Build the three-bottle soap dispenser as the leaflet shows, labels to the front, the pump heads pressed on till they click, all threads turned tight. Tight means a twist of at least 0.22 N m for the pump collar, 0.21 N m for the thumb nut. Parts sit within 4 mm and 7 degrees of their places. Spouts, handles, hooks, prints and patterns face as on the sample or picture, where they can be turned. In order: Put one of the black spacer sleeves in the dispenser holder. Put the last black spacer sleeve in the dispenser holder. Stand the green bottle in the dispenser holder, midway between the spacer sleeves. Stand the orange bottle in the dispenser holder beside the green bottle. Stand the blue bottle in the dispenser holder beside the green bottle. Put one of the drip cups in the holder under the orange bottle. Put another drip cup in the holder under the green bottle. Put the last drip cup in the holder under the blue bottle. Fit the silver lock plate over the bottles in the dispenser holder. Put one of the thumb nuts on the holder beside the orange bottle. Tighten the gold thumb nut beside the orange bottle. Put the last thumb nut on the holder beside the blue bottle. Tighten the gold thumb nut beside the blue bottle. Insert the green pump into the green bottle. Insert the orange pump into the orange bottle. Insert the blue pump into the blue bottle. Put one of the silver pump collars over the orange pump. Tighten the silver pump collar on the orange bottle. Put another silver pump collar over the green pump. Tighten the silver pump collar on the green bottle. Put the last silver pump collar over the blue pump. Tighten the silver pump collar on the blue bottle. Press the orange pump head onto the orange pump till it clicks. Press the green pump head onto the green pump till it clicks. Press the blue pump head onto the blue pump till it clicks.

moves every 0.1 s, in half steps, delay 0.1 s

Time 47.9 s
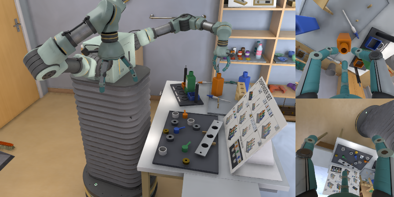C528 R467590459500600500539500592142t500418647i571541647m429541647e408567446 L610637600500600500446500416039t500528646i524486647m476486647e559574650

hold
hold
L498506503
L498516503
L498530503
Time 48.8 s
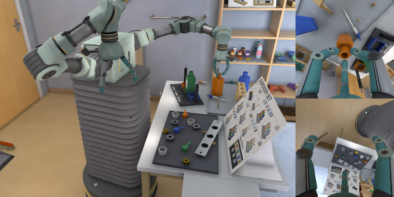C528 R467590459500600500539500592142t500418647i571541647m429541647e408567446 L610644601500600500446500416030t500523646i520489647m480488647e560578650

Lt500496500i495503500m505503500
Lt500496500i495503500m505503500
Lt500501500i499500499m502501500
Lt500494497i490506495m508505496
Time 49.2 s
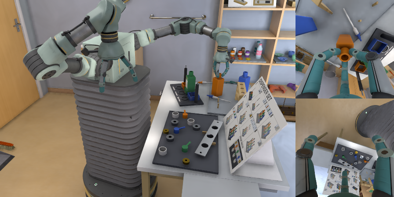C528 R467590459500600500539500592142t500418647i571541647m429541647e408567446 L610645600500600500446500416025t500521647i518490648m483490648e560579650

Lt500487494i482510490m516509491
Lt500482491i477513486m521512486
Lt500488495i484509491m514508492
L496490502500496500500
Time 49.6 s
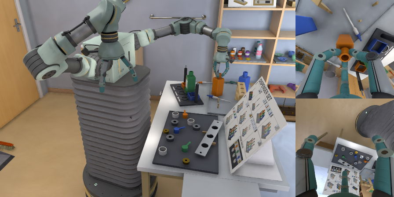C528 R467590459500600500539500592142t500418647i571541647m429541647e408567446 L610646600500600500445500416022t500520646i516490646m484491646e560579650

L497474505500488500500i485510492
L486456522500472500500
L472440553500450500500t500486494i483511490m516509491
L453440587500436500500t500484493i481512489m518511490
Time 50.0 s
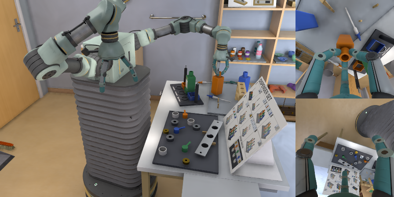C528 R467590459500600500539500592142t500418647i571541647m429541647e408567446 L608641603500600500457500410022t500520646i516491647m484491646e558576654

L436452609498432499500t500483492i479513487m520512488
L422466612498432499500
L408474601499428502500m519512488
L391476580499426502500
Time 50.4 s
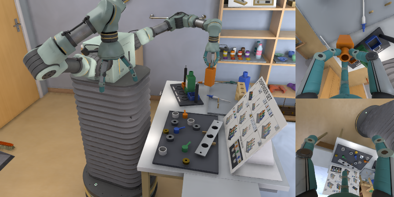C528 R467590460500600500538500592142t500418647i571541647m429541647e408567446 L597634621501600499496499400022t500520646i516491647m485491646e549575674

L376476553499428502500
L366484532499430502500
L365494517500428503500
L385510509500432503500
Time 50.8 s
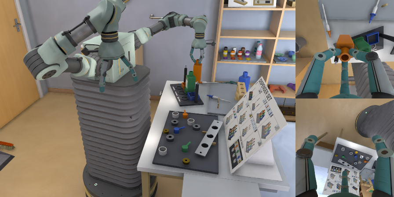C528 R467590460500600500539500592142t500418647i571541647m429541647e409567446 L575632628501600499537499407022t500520646i516491647m485491646e539578689

L423522504500442503500
L459524502499460502500
L484514501500478500500
hold
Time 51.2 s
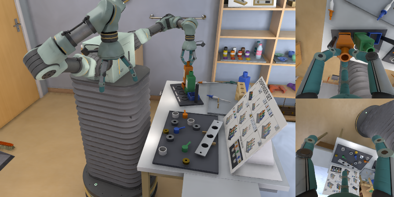C528 R467590460500600500539500592142t500418647i571541647m429541647e409567446 L566636629500600499561499421022t500520646i516491647m485491646e536582693

hold
hold
L496496499i479514487
L496500499
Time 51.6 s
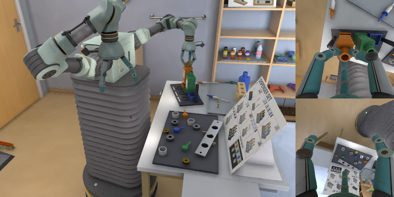C528 R467590460500600500539500592142t500418647i571541647m429541647e409567446 L565636629501600499562499421022t500520646i516491647m485491646e536582693

L497506498e502496497
L497510498501500498500e503494495
L496510499
L496508499
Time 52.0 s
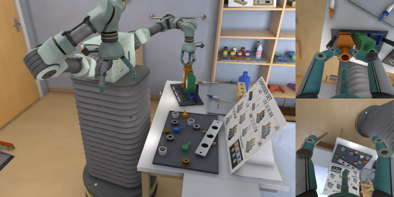C528 R467590460500600500539500592142t500418647i571541647m429541647e409567446 L565638628501600500562499421022t500520646i516491647m485491646e536582693

L497510500
L497510500
L497512500
L497510500
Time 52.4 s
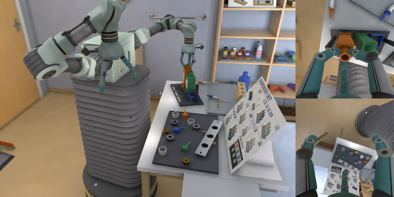C528 R467590460500600500538500592142t500418647i571541647m429541647e409567446 L565640628501600500562499421022t500520646i516491647m485491646e536582693

L497510500
L497510500
L497510500i479514487m518513489
L497510500
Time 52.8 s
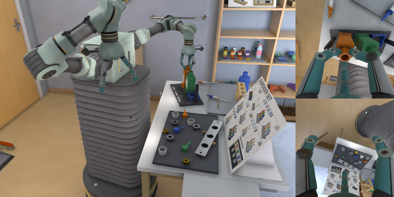C528 R467590460500600500539500592142t500418647i571541647m429541647e409567446 L565643628501600500562499421022t500520646i516491647m485491646e537584693

L499510502
L499508502
hold
hold
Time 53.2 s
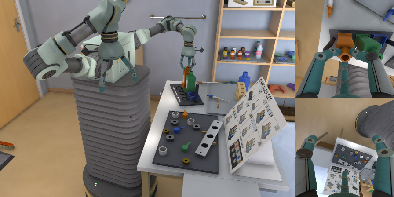C528 R467590460500600500539500592142t500418647i571541647m429541647e409567446 L565645628501600500562499421022t500520646i516491646m484492646e537584693

L497496500
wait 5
L497498500t500490496i488509494m511507495
L497498500500498500500t500499500i499501500m501501500
Lt500501500i501499500m499499500
Lt500502500i502499500m498499500
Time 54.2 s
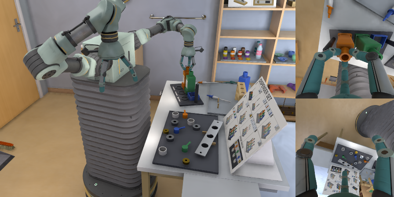C528 R467590460500600500539500592142t500418647i571541647m429541647e409567446 L565644628501600500562499422025t500522647i518490647m483491647e537584693

Lt500503499i502498499m497499499
Lt500504499i503498499m496498499
L499490502t500502500
L497478500m498499500
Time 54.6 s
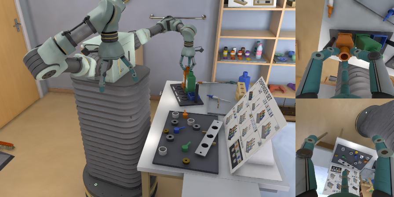C528 R467590460500600500539500592142t500418647i571541647m429541647e409567446 L565645628501600500562499422032t500525646i521488646m480489646e537584693

L497458500498502499500i502499500m498499500
L497444500i501499500m498499501
L499446502t500501500
L499458502m499499501
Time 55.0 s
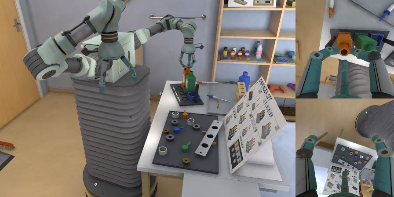C528 R467590460500600500539500592142t500418647i571541647m429541647e409567446 L565637628502600499562498421035t500525646i522487646m478488646e536582693

L499476502
hold
hold
L497496500
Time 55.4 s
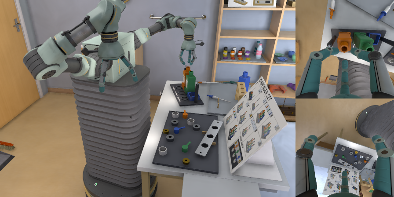C528 R467590460500600500539500592142t500418647i571541647m429541647e409567446 L565634628502600499562498421036t500526646i522487646m478487647e536581693

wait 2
B500501497
B499503488
B498506474
B497509460
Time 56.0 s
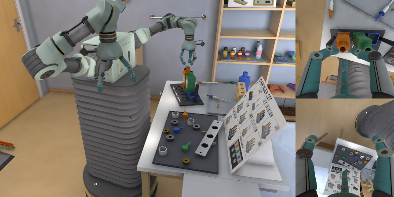C528 R463590460500600500542500591142t500418647i571541647m429541647e404567449 L566634625501600499559499419036t500526646i522487646m478487647e540581691

B496512447
B495514437
B495516429
B494517424
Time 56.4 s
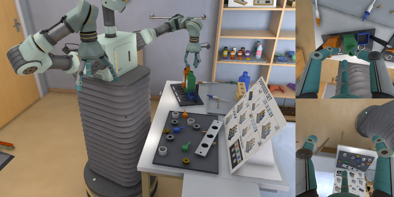C528 R442590464500600500557500582142t500418647i571541647m429541647e382567463 L572634609501600499544498410036t500526646i522487646m478487647e557581679

B494518421
B494518421
B495518423
B495516429
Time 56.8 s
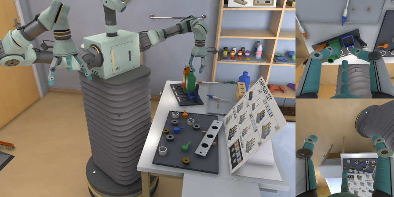C528 R417590475500600500574500568142t500418647i571541647m429541647e358567487 L576634588501600499523499403036t500526646i522487646m478487647e577580658

B496514437
B496512447
B497509459
L499498502 B498506473
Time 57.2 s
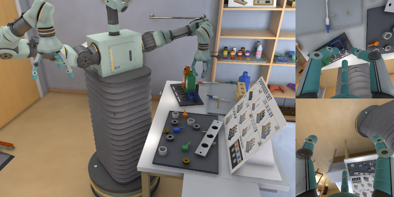C528 R401590486500600500583500555142t500418647i571541647m429541647e345567507 L576634572501600499508499400036t500526646i522487646m478487647e588580641

B499503487
hold
hold
L516498509t500502500i502499500m498499500 B500500500
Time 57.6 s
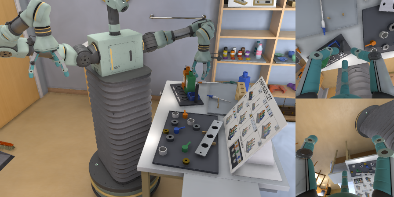C528 R399590488500600500585500553142t500418647i571541647m429541647e343567510 L576634569501600499505499400036t500526646i522487646m478487647e589581639

L538498520
L575500536500500500500
L604500547
L624502557
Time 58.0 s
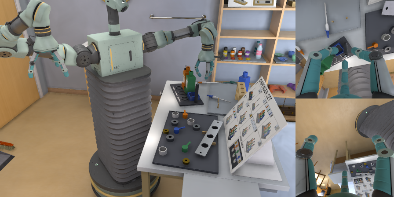C528 R398590488500600500585500553142t500418647i571541647m429541647e343567510 L585634574501600499505499400040t500528646i524486646m476486647e589583645

L632502560
L633504561
L633502561501502498500
L633502561
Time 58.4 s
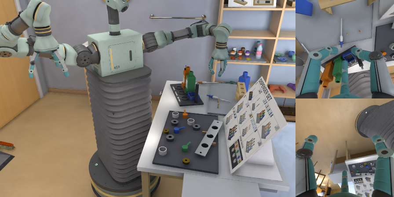C528 R399590488500600500585500553142t500418647i571541647m429541647e343567510 L608635584500600499505499400040t500528646i524486646m476486647e587587651

L633500561503502500500
L633502561e503488482
L633502558e507482466
L633500558e512480449
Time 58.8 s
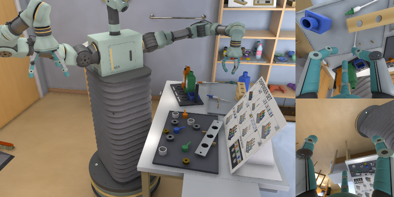C528 R399590488500600500585500553142t500418647i571541647m429541647e343567510 L631636594499600499504500400040t500528646i524486646m476486647e588586649

L627500556e512476435
L604500547e513482431
L577498533
L543496519
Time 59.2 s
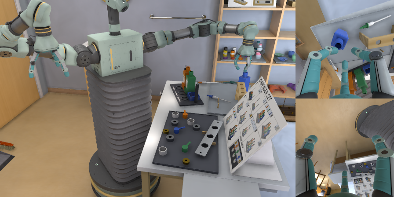C528 R399590488500600500585500553142t500418647i571541647m429541647e343567510 L650637602499600500504500400040t500528646i524486646m476486647e590583639

hold
L503496502501502498500
hold
hold
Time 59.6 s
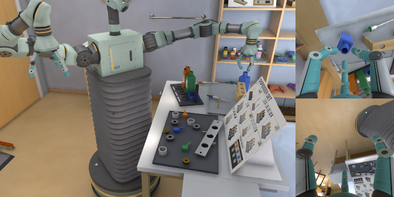C528 R399590488500600500585500553142t500418647i571541647m429541647e343567511 L652637603500600500504500400040t500528646i524486646m476486647e590582636

hold
L499506502
L498516503
L498530503
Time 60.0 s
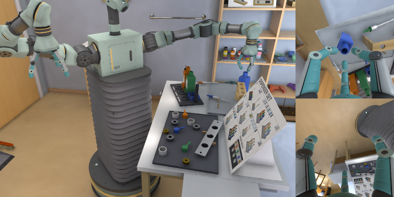C528 R399590488500600500585500553142t500418647i571541647m429541647e343567510 L652638603500600500503500400040t500528646i524486646m476486647e590583636

L496538502t500496500i497502500m504502500
L496538502t500495500i496502500m505502500
L498532503m505502500
L498518503t500495500i496502500m505503500
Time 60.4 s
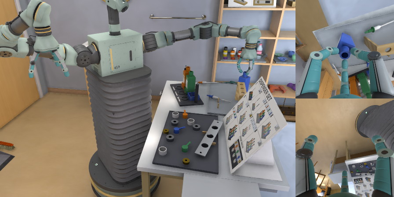C528 R399590488500600500585500553142t500418647i571541647m429541647e343567510 L652644604500600500503500400032t500524646i521488646m480488647e590586638

Lt500495500i496502500m505503500
Li496502500m505503500
Lt500501500i496502500m505503500
Li496502500m500500499
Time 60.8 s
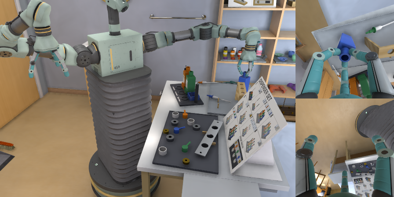C528 R399590488500600500585500553142t500418647i571541647m429541647e343567511 L652646604500600500503500400025t500521647i518490647m483490648e590587638

Lt500494498i495503498m506504497
Lt500486494i488507493m514507492
Lt500484493i487508492m517509491
L497488500t500486494
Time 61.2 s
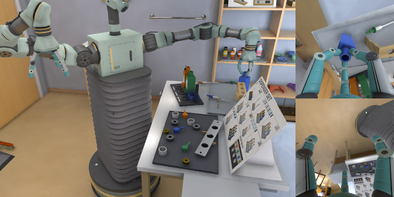C528 R399590488500600500585500553142t500418647i571541647m429541647e343567510 L652646604500600500503500400022t500520646i516490646m485490647e590587638

L497472500m515510492
L497442500
L496404499t500485494i485510491m517512490
L496374499t500484492i483511489m519513488
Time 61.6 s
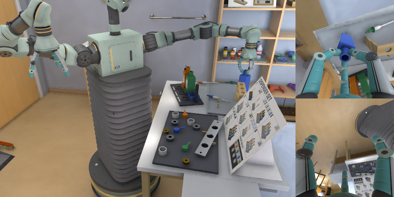C528 R399590488500600500585500553142t500418647i571541647m429541647e343567511 L653639604500600500503500400022t500520646i516490646m485491647e590584637

L496358499t500482491i481512488m521514486
L496356499
L494358501m521514487
L494376501
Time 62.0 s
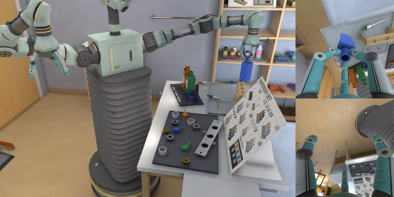C528 R399590488500600500585500553142t500418647i571541647m429541647e343567511 L653616604500600500503500400021t500520646i516491646m485491646e588572629

L494402501
L496436499e489488406
L496466499e494500437
L494486501500500500500e497506470
